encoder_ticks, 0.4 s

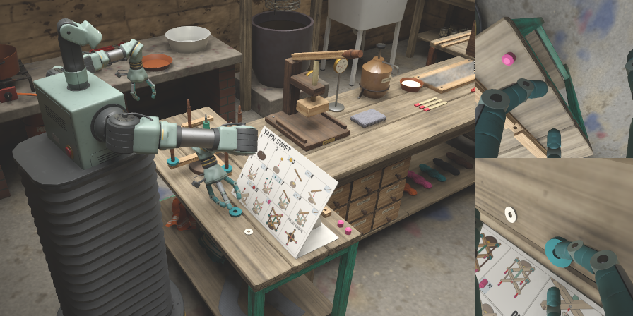R joints 78 30 -119 114 -156 120 167, 381 -266 813, 0 -56 -83, 43 75 -50, 91, tips 0 -88 145, 9 5 147, -55 31 147. L joints 65 56 -60 57 -142 109 44, 530 551 894, 0 0 -100, 14 99 0, 95, tips 0 87 145, 15 -8 147, -54 -31 146. Torso joints 402. Base. Camera -501 -1344 1959, 54 62 -56, 75 -66 -1
2940,2395,694,3344,277,3418,3944,91,0,-88,145,9,5,147,-55,31,147,2784,2687,1368,2695,438,3287,2548,95,0,87,145,15,-8,147,-54,-31,146,402,0,0,2048

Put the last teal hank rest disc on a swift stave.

2911,2409,689,3316,260,3386,3940,91,0,-87,145,8,5,147,-54,32,147,2784,2687,1368,2696,438,3287,2548,95,0,87,145,15,-8,147,-54,-31,146,402,0,0,2048
